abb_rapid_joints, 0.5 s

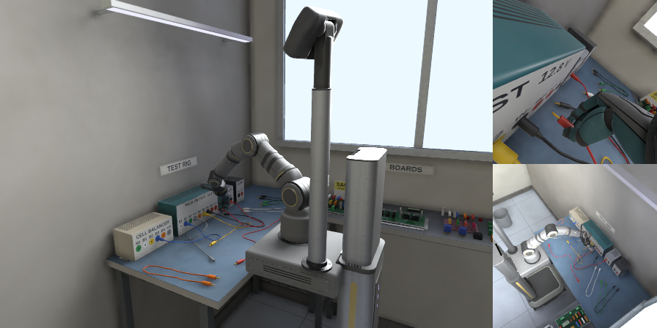R joints 16 48 1 84 -50 43 115, 552 -221 59, 15 5 -99, -2 -100 -6, 6, tips 13 30 104, 17 49 105, 3 48 104. Torso joints 577. Base. Camera -328 995 625, 50 -84 -22, -86 -51 -2
MoveAbsJ [16.2,47.6,1.1,84.1,-49.9,43.1,115.0], vmax, fine, tool0;
g_MoveTo 6.3;
Set_thumb [12.9,29.8,104.1];
Set_index [17.3,49.4,105.4];
Set_middle [3.3,48.1,104.4];
Set_torso [577.1];
Set_base [0.0,0.0,0.0];

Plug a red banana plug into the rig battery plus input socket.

MoveAbsJ [15.6,49.0,0.5,83.1,-50.2,42.9,116.2], vmax, fine, tool0;
g_MoveTo 0.0;
Set_thumb [15.2,49.7,95.9];
Set_index [17.2,35.5,99.4];
Set_middle [3.7,42.8,101.9];
Set_base [0.1,0.0,0.0];
